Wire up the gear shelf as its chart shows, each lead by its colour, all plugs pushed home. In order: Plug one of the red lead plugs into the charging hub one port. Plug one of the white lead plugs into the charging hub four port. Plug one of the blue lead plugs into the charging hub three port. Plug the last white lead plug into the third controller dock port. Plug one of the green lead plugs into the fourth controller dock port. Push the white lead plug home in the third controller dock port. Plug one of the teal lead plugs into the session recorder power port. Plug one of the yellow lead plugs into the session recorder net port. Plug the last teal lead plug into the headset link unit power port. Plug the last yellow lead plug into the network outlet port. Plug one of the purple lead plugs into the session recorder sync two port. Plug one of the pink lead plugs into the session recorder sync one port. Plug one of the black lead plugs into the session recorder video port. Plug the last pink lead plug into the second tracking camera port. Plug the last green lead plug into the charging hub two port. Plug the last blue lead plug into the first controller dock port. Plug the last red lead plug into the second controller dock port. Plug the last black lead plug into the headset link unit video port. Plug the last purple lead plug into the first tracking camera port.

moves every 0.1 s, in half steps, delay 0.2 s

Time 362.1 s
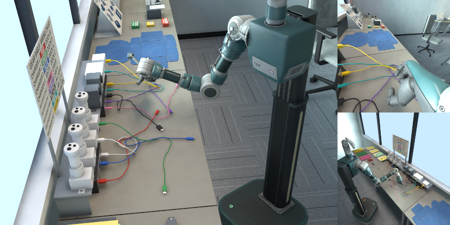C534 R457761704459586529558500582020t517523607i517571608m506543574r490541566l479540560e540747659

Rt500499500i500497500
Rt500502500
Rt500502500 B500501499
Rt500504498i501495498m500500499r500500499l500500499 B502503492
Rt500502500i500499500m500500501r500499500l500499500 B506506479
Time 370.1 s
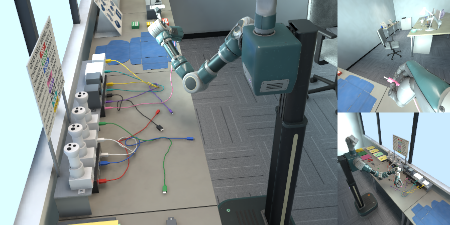C534 R498715743484565574598500522000t518535606i519555608m507545562r490543556l478541551e522733648

R471464493508454504500t502518489i504483488e522516512
R461518485500454500500e549534513
R458564477495460496500e560542503
R459590472490466492500t501516491i503485490e569544502
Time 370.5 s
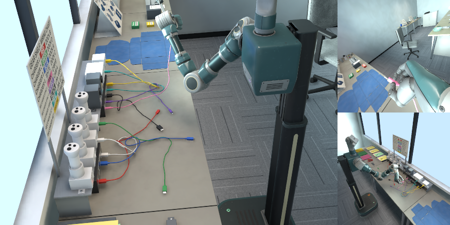C534 R492703743459559569586500551000t519535606i519555608m507545562r490543556l478541551e524734651

R461598463488470489500t501515492e572540510
R462592461488470489500t501516491e564530510
R457584454487468487500t502518489i503483488e549522501
R453576447488466486500e543516510
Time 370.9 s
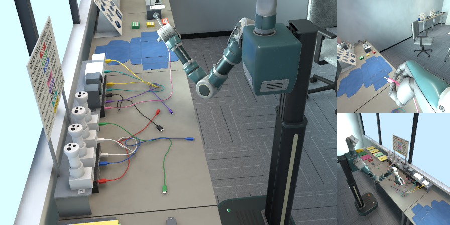C534 R482722736448567553571499570000t518535606i519555608m507545562r490543556l478541551e538743652

R450564440488464486500e533512509
R448554436490464485500t502516491i503485490e517506501
R444544431492464484500t502518489i503483488
R439538427492462484500t502514492i503487491
